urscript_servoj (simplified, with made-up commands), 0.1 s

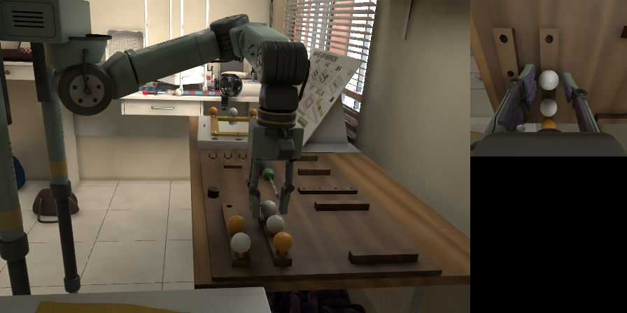R joints -25 108 88 112 73 85 1, 608 -242 54, 0 0 -100, 100 6 0, 40. Torso joints 589. Base. Camera 493 -881 366, 7 94 -33, 100 -6 5
servoj([-0.4424, 1.8780, 1.5334, 1.9520, 1.2702, 1.4885, 0.0092])
rq_move(169)
set_torso([0.589])
set_base([0.000, 0.000, 0.0000])

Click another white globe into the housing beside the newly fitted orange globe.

servoj([-0.4433, 1.8781, 1.5331, 1.9529, 1.2700, 1.4886, 0.0093])
rq_move(254)
